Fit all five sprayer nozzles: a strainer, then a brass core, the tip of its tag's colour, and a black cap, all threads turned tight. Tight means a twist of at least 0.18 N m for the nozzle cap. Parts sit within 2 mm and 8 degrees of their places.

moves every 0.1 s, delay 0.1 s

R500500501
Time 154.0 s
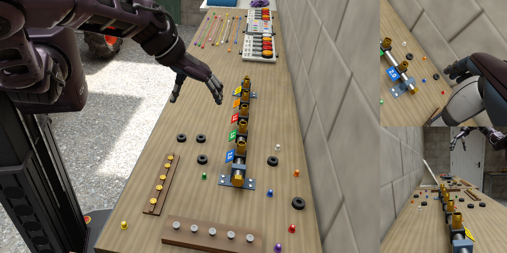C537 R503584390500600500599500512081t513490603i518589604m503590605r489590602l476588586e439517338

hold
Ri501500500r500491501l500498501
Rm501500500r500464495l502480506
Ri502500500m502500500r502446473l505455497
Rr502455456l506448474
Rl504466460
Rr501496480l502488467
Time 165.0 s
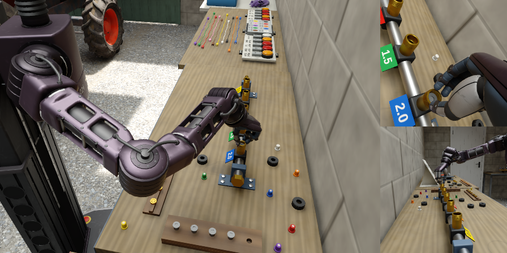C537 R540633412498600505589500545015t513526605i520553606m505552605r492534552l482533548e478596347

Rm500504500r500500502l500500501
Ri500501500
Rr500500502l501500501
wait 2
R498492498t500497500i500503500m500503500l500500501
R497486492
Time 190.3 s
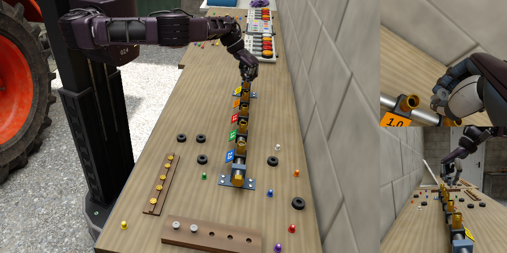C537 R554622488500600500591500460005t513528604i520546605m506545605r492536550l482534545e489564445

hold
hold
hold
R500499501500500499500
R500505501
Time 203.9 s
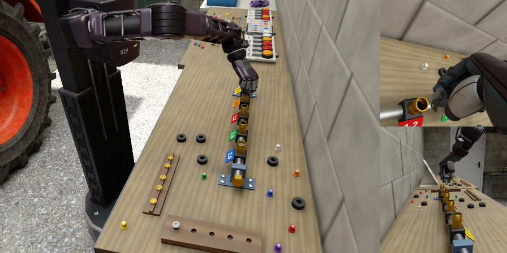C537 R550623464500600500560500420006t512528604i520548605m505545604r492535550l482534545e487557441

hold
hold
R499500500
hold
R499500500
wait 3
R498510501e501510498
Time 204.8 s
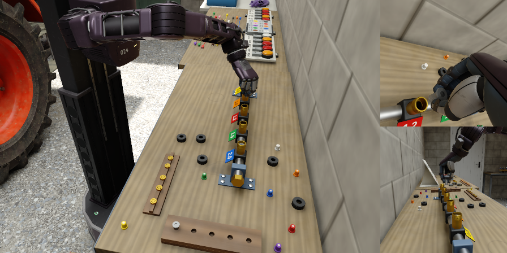C537 R550623464500600500560500420006t512528604i520548605m505545604r492535550l482534545e486557440

R497520502e502519497
R497522502e502521497
R499515501e501515498
R499511501
R499508501
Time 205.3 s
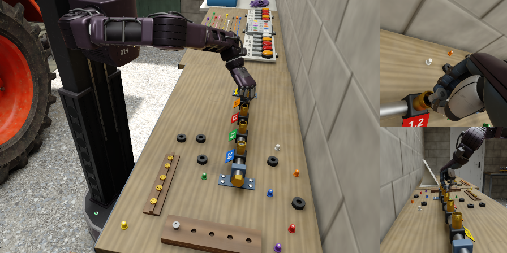C537 R549630464500600500560500420006t512528604i520548605m505545604r492535550l482534545e487564439

R499506502
R499504501t501502500
Rt500501500i500499500
Rt500499500i500501500m500501500
Rt500498500i500503500m500503500
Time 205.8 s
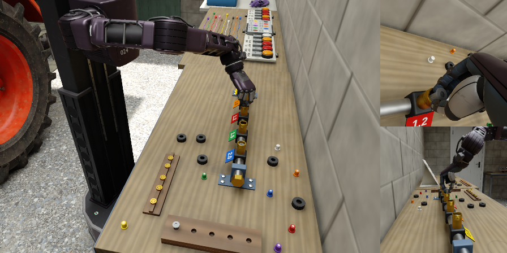C537 R549633464500600500560500420006t512528604i520548605m505545604r492535550l482534545e487566440

R500500501
hold
Rt500501500
R501499499
R502499498t500497500i500507500m500507500r500500501l500500501
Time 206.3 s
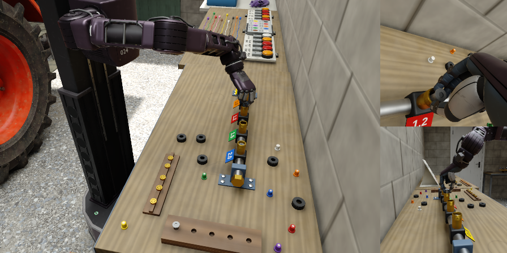C537 R549633464500600500560500420010t512526604i519550605m505548604r492535550l482534545e487566440

Rt500496500i500507500m500508501r500500502l500499502
Rt500496500m500508501r500500503l500499503
Rt501497500l500499503
Rl500500502
Rr500500502
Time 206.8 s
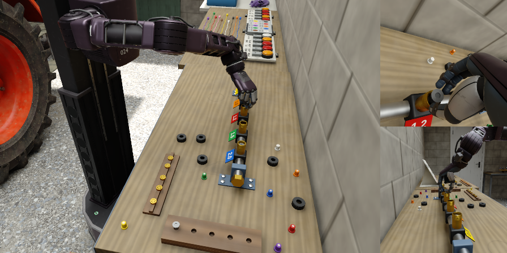C537 R550633463500600500560500420022t512523604i519557605m505556605r492535553l482533548e487566440

Rl501500501
hold
hold
Rr500499501
R498495498t500497500i500503500m500504500
R495488493e496487493
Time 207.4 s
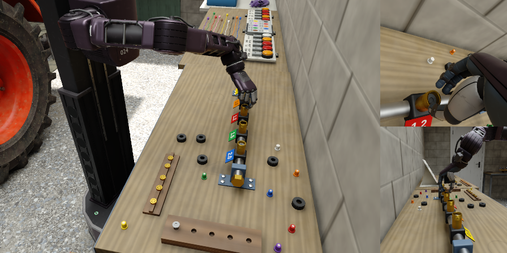C537 R550633463500600500560500420023t513522604i520557605m505557605r492534555l483533550e487566439

R490485482m500503500e491475486
R483488468e485465480
R477492457e479467472
R473496451e474477465
R472499449e471489460
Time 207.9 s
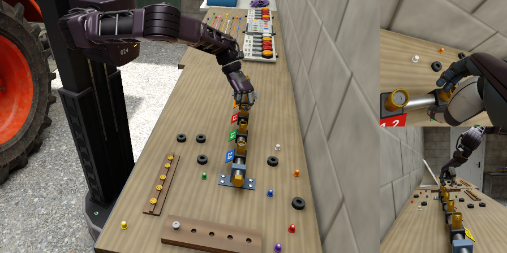C537 R544628452500600500560500420029t513519604i520560605m506560605r492534555l483533550e482555432

R471501448e468495459
R472502448e465500459
R472503448
R472504449
R473504449
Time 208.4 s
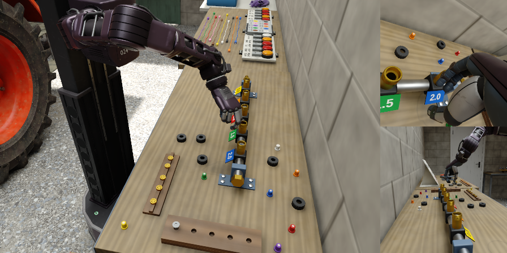C537 R529629426500600500560500420029t513519604i520560605m506560605r492534555l483533550e465552412

R473505449e457515468
R473506449e453521469
R472507449e452523473
R473507449e455522479
R473508449e458520484
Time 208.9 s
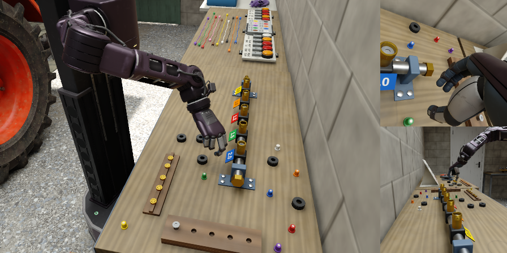C537 R515632400500600500560500420029t513519604i520560605m506560605r492534555l483533550e443560397

R472509449
R472510449
R473510449
R474512451
R476513454
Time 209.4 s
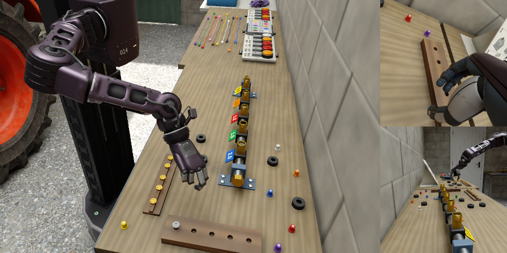C537 R501637374500600500560500420029t513519604i520560605m506560605r492534555l483533550e424567392

R479513461
R484511471
R490508483
hold
R499500499
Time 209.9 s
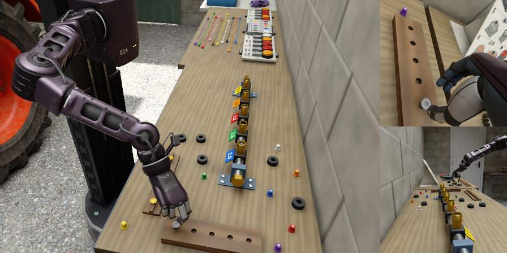C537 R492643356500600500560500420029t513519604i520560605m506560605r492534555l483533550e418571391

hold
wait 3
R501499502
R501499503
hold
hold
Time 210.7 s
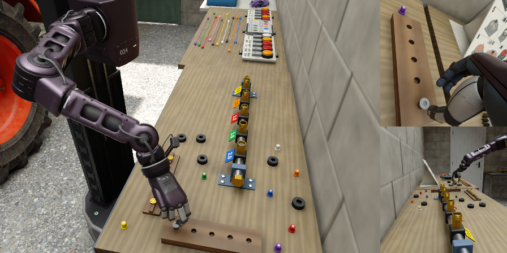C537 R492643356500600500560500420029t513519604i520560605m506560605r492534555l483533550e418571391

hold
R498508501t500501500m500499500
R498516500t500505500i500498500m500497500r500500498l500501499
R498522500t500501500i501500500m500499500r499500500l500500501
R499520501t500505500i500497500m500498500r500500499l500500499
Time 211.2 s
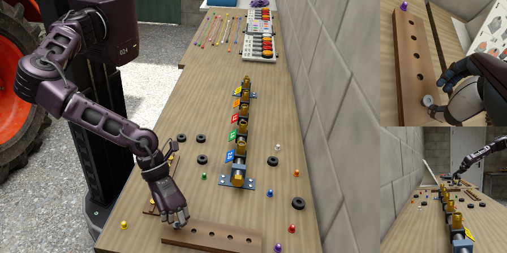C537 R491647356500600500560500420025t513521604i520559605m506559605r492534555l482533549e419572391

R500516502t500501500i500499500r500500501l500500501
R500510501t500504499i500498499m500497499r500500499l500500499
R500506501t500498500i500499500m500499500r500500501l500500501
R500503501
R500501501m500501501
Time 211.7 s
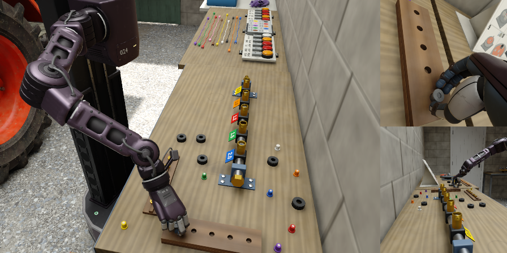C537 R491654356500600500560500420021t513523604i520557605m505557605r492533555l482533550e421576391

hold
hold
Rt500504500i500496500m500495500
hold
Ri500496500m500494499
Rt500503500i500496500m500494499
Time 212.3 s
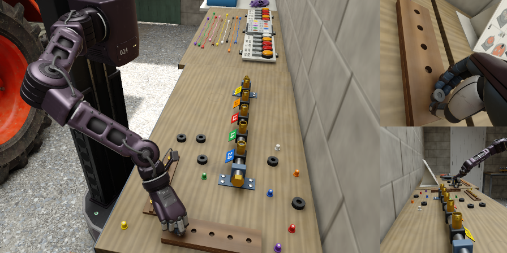C537 R491654355500600500560500420017t513525604i520554605m506553605r492534556l482533550e421576391

Rt500503500i500496500m500495500
Ri500496500m500496500
Rt500498500i500495500m500496500
Ri500501500m500495500
Ri500501500m500495500
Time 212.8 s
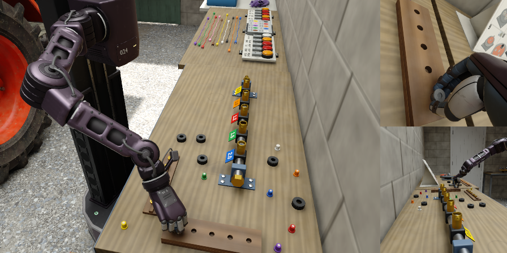C537 R491654355500600500560500420011t513525604i520549606m506547605r492534556l482533550e421576391

Rt500502500i500498500m499500500
Rt500506499i499496499m500500499r500500498l500500499
Ri499495499l500500498
Rm500499499r500500497
Rl501500498
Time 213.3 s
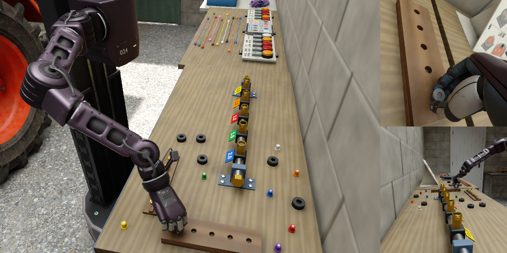C537 R491654355500600500560500420008t512526604i520549605m505545605r492534554l482533549e421576391

Rr500500498
Rr500501498l500501498
hold
R500498502
R500489502
R502480504500499500500
R508477514500497500500
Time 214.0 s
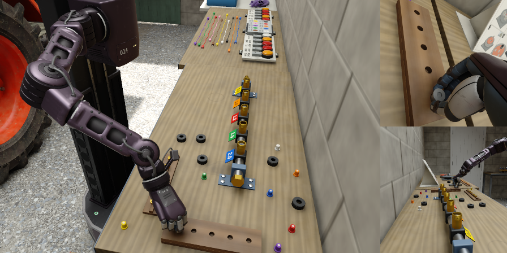C537 R491653356500600500560500420008t512526604i520549606m505544604r492534551l482534546e420575391

R515479526500496500500
R522481537500496500500
R526481543500497500500
R528481546500497500500e519490503
R529481547500496500500e522489503
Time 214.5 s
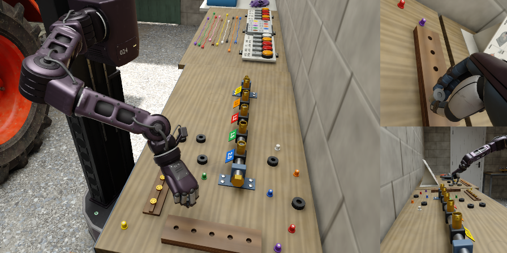C537 R499643368500600500564500423008t512526604i520549606m505544604r492534551l482534546e422572391

R529482547500496500500t501504499i500496499m500499500e527489505
R528483547501496500500t501505499r500501499l500500499e527491506
R528484548500496500500e530491508
R529483548500496500500i499495499m500499500
R529484549500496500500
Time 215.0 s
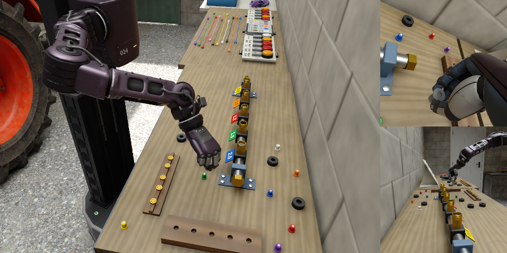C537 R514634391500600500569500428007t512527604i521548606m505544604r492535550l482534546e435567394

R529485548501496500500
R529486548500496500500e535492517
R529486548500497500500t502505499i499495498m500499499r500500499e536490520
R529486549500496500500e538491524
R529487548500496500500e534494524
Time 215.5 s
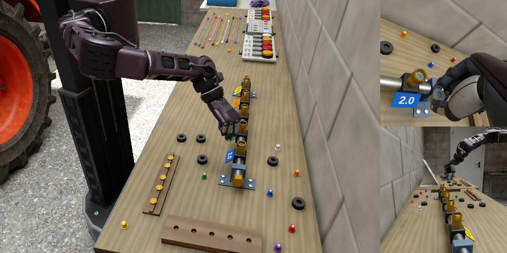C537 R529627414500600500574500432006t512527604i520548606m505543604r492535550l482534545e453563401

R528490546500496499500e532497525
R525493543500497499500e530497526
R520496534500497500500e524500522
R514498525500497500500e517502516
R507501513e508502508
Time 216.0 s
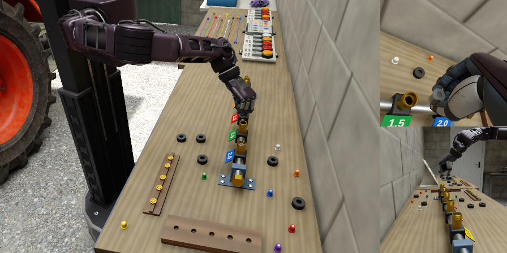C537 R543623435500600500578500437006t513527604i521547606m505543604r492535549l482534545e469561413

R502500505
hold
hold
hold
hold
hold
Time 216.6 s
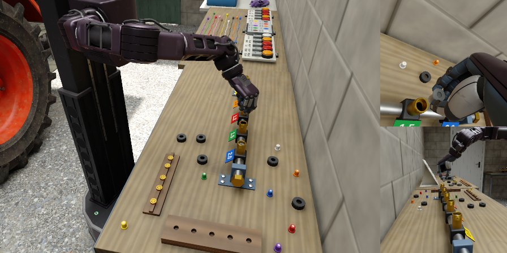C537 R545623438500600500579500438006t513527604i521547606m505543604r492535549l482534545e471561416

hold
R499500501
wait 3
R498510501501500499500
R497519501502500498500
R497521501
R499514501
R499511501
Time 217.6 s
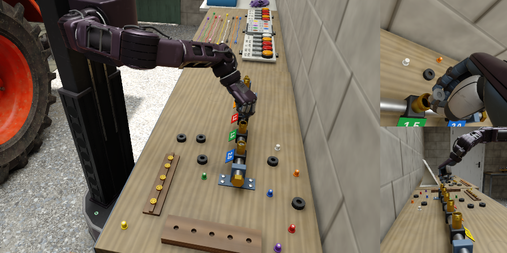C537 R544629438502600502579500438006t513527604i521547606m505543604r492535549l482534545e471565414

R499508501t503506499
R500506501
R500504501t502504499i499496499
Rt500501499i499498499
Rt499499500i500501500m500501500
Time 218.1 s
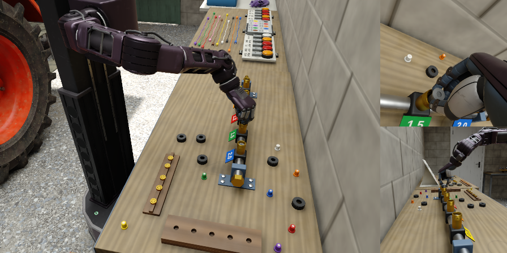C537 R544633438502600502578500438006t514527604i521548606m505543604r492535549l482534545e471568414

Rt499497500i500503500m500504500
hold
Rt500498500
hold
R501499500t500502500i500503500m500505501r500500502l500500501
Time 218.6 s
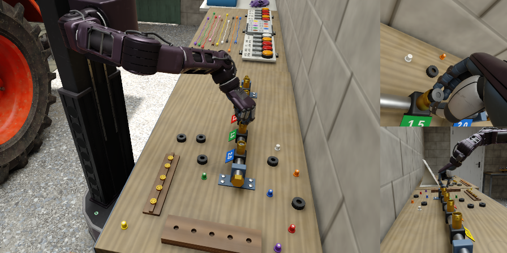C537 R544633438502600502579500438012t513524604i521551606m505546604r492535549l482534545e471568414

R503499499t500498500i500506499m500510501l501499502
Rl501498503
Ri499504500r500500502
Rl500500501
Rl500500501
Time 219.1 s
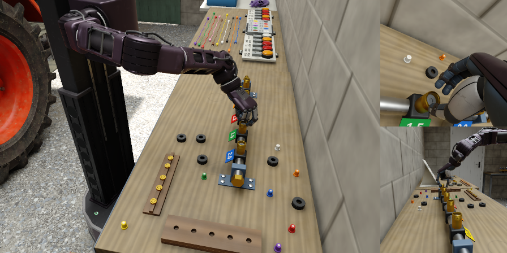C537 R545633437502600502579500438022t513522604i520557605m505556605r492535552l482532548e471568415

Rm500501501r499500502
Rl500500501
hold
Rr500499501l500501501
hold
R497495501500499500500t500497500i500503500m500503500
R493488500500496500500r500499501
R482486496500493500500
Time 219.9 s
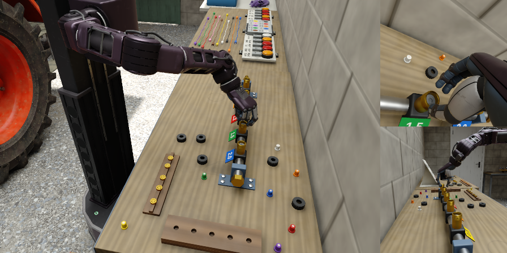C537 R544632437502600502579500439026t513520604i520559606m505558606r491534555l482533550e471568414

R468492492500490500500e472488476
R455501488499488501500
R447508486499488501500
R443512485499488501500
R442515485500488501500
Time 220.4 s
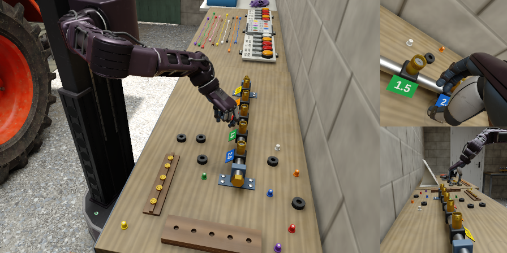C537 R525631432501600501589499454029t512519604i520560606m505560606r491533556l482533550e456564403

R443517486500488501500
R445519486499488501500e443508480
R445520486499487500500e440509485
R448519486499488500500
R455517488500489501500e445513494
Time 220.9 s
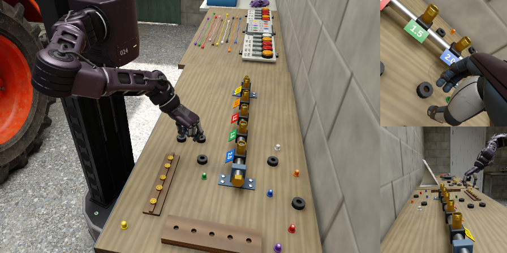C537 R497640425501600501597499474029t512519604i520560606m505560606r491533556l482533550e428569392

R466514491500491501500e455512499
R480509495500494501500
R492504499499497500500
hold
hold
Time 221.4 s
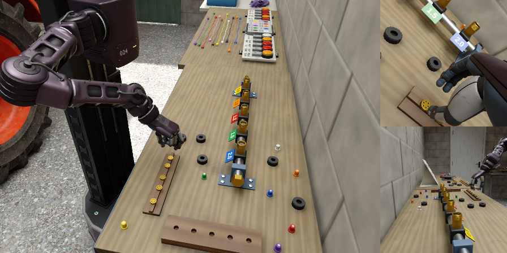C537 R485645421501600500599499485029t512519604i520560606m505560606r491533556l482533550e410573391

hold
hold
hold
R500500500
R501500500
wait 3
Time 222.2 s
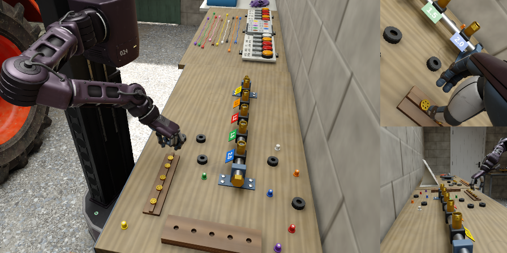C537 R485645421501600500599499485029t512519604i520560606m505560606r491533556l482533550e410574391

R500509499t500504499i500498499m500498499
R500517497t501507499i500496499m500496499r500500498l500500498
R501523497t500503500i500498500m500498500r500501500l501500500
R501521499t500504500i500498500m500498500r500501498l500500499
R500517501t500497501i500502501m500500501r500500501l500500501
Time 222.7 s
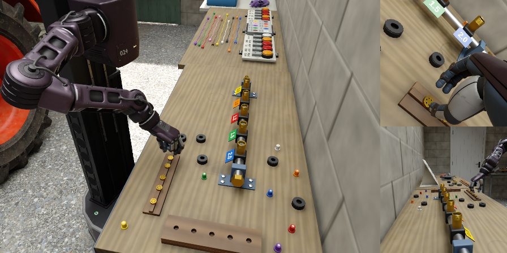C537 R485651420500600500599500485022t513523604i520557605m505557605r491534555l482533549e411576391

R500511502t500498501i501500500l500500501
R500506501
R500504501t500499500i500499500
Rm500500499
hold
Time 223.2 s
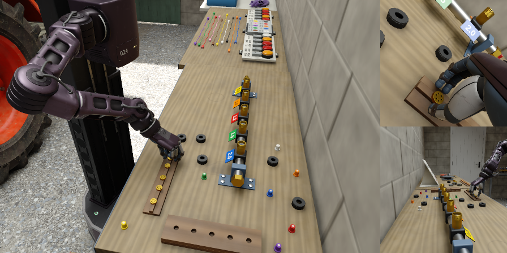C537 R485657420500600500599500485024t513521605i520557605m505557606r491534555l482533550e413579391

hold
Rt500505500i500495500m500495500
Rm500496500
Ri500494500m500496500
Rt500504500i500494500m500495500
Rt500504500i500494500
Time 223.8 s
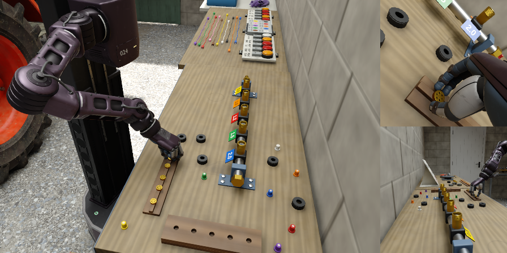C537 R485657420501600500599499485015t513525604i520553606m505553605r491534555l482533550e413579391

Rt500499500i500499500m500498500
Rt500505498i499498499m500499499r500500499l500500499
Rt501508498i499497499r500500498l500500498
Rt501509498i499496499m500498499r500500497l501500498
Rm500497499l501500498
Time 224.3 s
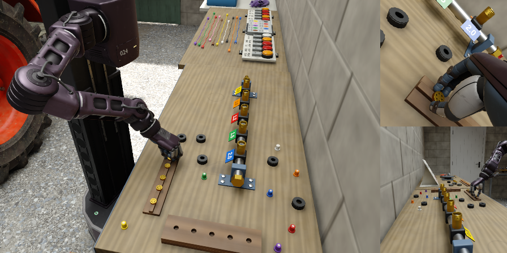C537 R485657420501600500599499485013t513526604i520550606m505552605r491534555l482533549e413579391

Rt500505499r500500498l501500498
Rr500501498
Rl500501499
R501498502i500497499l500501499
R504492506500498501500t501506499m500498499
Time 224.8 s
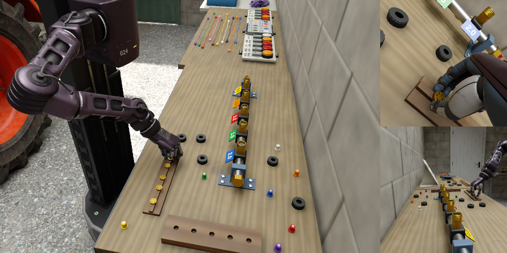C537 R485657420501600500599499485012t512526605i520550606m505552605r492534551l482533547e413579391

R509485512500496501500
R518482524500494500500
R526482535500493500500e539493503
R532483543500492500500e549492505
R535483546500492500500e555492510
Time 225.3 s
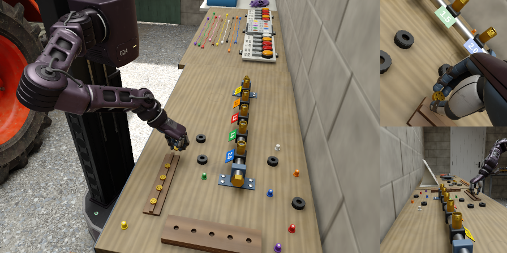C537 R491650428500600500600500492012t512526605i520550606m505552605r492534551l482534546e421577391

R536484547500492500500
R535484547500492500500
R535483547501492499500
R535484547500492499500e550490525
R535485547500492500500
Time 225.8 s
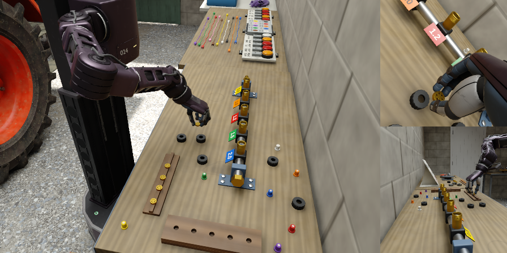C537 R509642450500600500600500506012t512526605i520550606m505552605r492534551l482534546e449573398

R535485548500492500500
R535485548500492500500t502506498
R535485547500492499500e538488537
R535485547500492499500
R534486547500492499500
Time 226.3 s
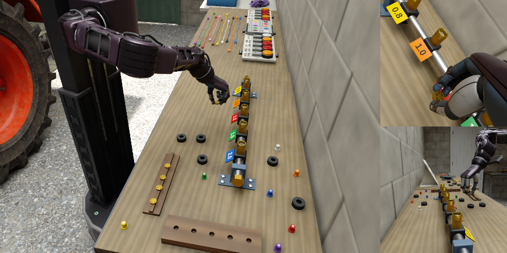C537 R528635473500600500598500520012t513526605i520550606m505552605r492534551l482534546e471568414

R535486547500492500500i499496499m500497499
R535486547500493500500t501506498r500500499
R536486548501492499500t501507498l500500499
R535487547501492499500r500501499e520511544
R533488545500492499500e517523543
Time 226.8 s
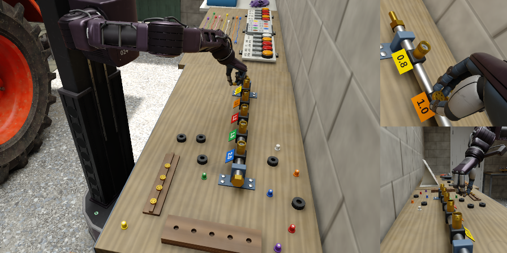C537 R546628496499600500594501533012t513526604i520550606m506552605r492534551l482534546e486565436

R531490542500493499500e513530544
R525495533500494499500e509525539
R518499523500495499500e506520532
R509500512e502512517
Rt501506499
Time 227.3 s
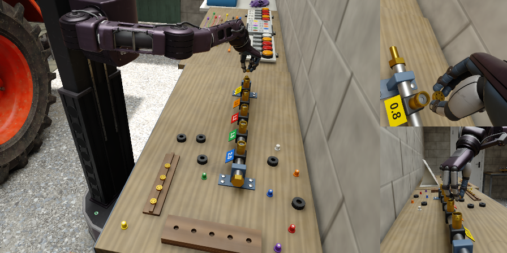C537 R560624515500600500590500544012t513526604i520550606m506552605r492535550l482534545e492576456

Rt501505499
hold
Rl500500501
Rr500500501
hold
hold
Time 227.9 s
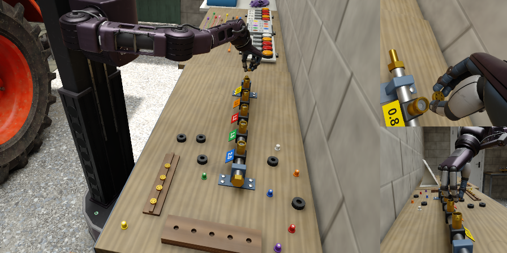C537 R561625516500600500589500545012t513526605i520550606m506552605r492535551l482534546e492578457

R498500500
hold
hold
hold
R499512501
R498522501
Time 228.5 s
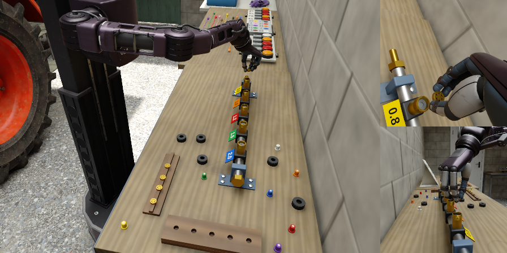C537 R561625515500600500589499545012t513526605i520550606m506552605r492535551l482534546e492578457

R498522501
R499513501
R499507501
R499504501t500504499i499497499m500499500
Rt500501500i500499500
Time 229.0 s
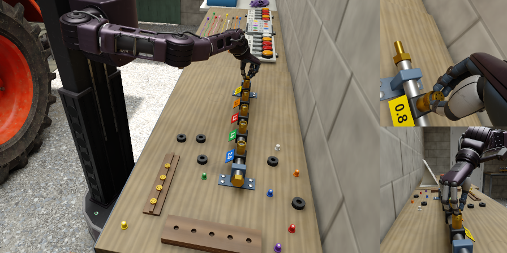C537 R560633516500600500590500545012t513526605i520550606m506552605r492535551l482534546e492582458

Rt500499500i500501500m500501500
Rt500497500i500503500m500503500
Rt500495500i500505500m500506500
Rt500495500i500508500r500500502l500500501
Rt500498500i500505500m500503500r500499503l501499502
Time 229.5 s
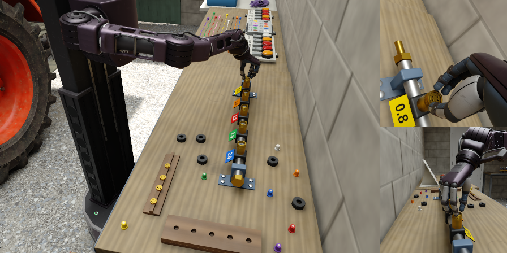C537 R560633516500600500589500545020t513522605i520554606m506556605r492535551l482534546e492583458

Rr500498503l501499502
Rr500499503l501499502
Ri500500499
Rl500500502
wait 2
R495493496500501501500t500497500i500503500m500503500
R491486489500504501500
